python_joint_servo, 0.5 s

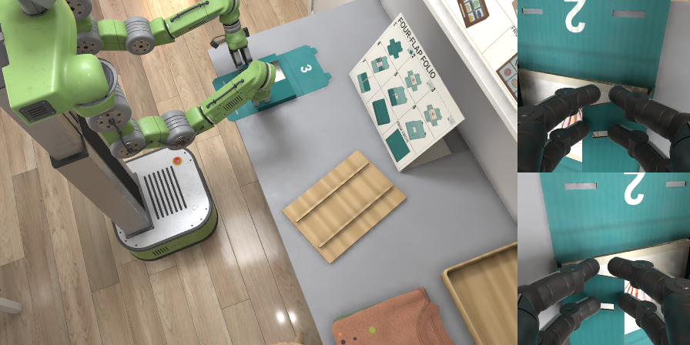R joints -5 -1 45 68 73 -136 -25, 519 -67 69, 2 36 -93, 3 93 36, 6, tips 18 -11 147, 18 11 147, -18 20 150, -18 -11 147. L joints -6 -8 63 51 66 -127 -33, 519 66 68, 2 -36 -93, -2 93 -36, 6, tips 18 11 146, 18 -11 147, -18 -21 149, -18 11 146. Torso joints 706. Base. Camera 264 -984 1538, 9 40 -91, 93 -37 -7
right.servo_j([-0.091, -0.026, 0.782, 1.183, 1.269, -2.366, -0.434])
right.gripper.move(0.006)
right.move_thumb(0.018, -0.011, 0.147)
right.move_index(0.018, 0.011, 0.147)
right.move_middle(-0.018, 0.020, 0.150)
right.move_ring(-0.018, -0.011, 0.147)
left.servo_j([-0.097, -0.146, 1.094, 0.892, 1.151, -2.212, -0.579])
left.gripper.move(0.006)
left.move_thumb(0.018, 0.011, 0.146)
left.move_index(0.018, -0.011, 0.147)
left.move_middle(-0.018, -0.021, 0.149)
left.move_ring(-0.018, 0.011, 0.146)
torso.move(0.706)
base.move(0.000, 0.000, 0.000)

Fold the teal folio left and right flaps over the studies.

right.servo_j([-0.134, -0.014, 0.776, 1.174, 1.197, -2.374, -0.404])
right.move_middle(-0.018, 0.001, 0.142)
right.move_ring(-0.018, -0.011, 0.146)
left.servo_j([-0.138, -0.140, 1.087, 0.891, 1.080, -2.212, -0.548])
left.move_middle(-0.018, 0.000, 0.143)
